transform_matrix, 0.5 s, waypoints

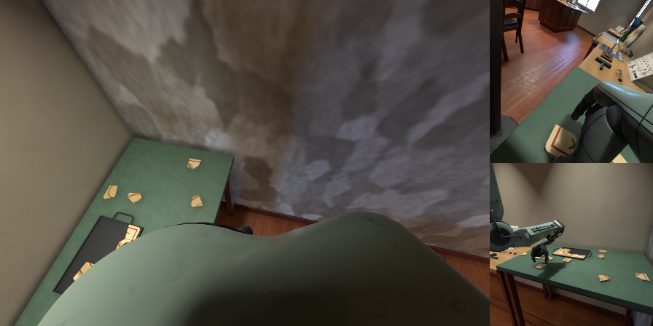R 241 217 51, -12 -11 -99, -69 72 0, 48, tips 20 10 149, 20 102 150, 8 53 89, -14 49 79. Base. Camera 84 -43 945, 41 -33 -85, -62 -78 0
matrix: -0.711 -0.693 -0.124 0.241 -0.683 0.721 -0.115 0.217 0.168 0.003 -0.986 0.051; gripper: 0.048; thumb: 0.020 0.010 0.149; index: 0.020 0.102 0.150; middle: 0.008 0.053 0.089; ring: -0.014 0.049 0.079
base: 0.000 0.000 0.000

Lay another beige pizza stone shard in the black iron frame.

matrix: -0.711 -0.692 -0.124 0.241 -0.683 0.722 -0.115 0.217 0.169 0.003 -0.986 0.021; gripper: 0.026; thumb: 0.020 0.026 0.149; index: 0.020 0.086 0.150
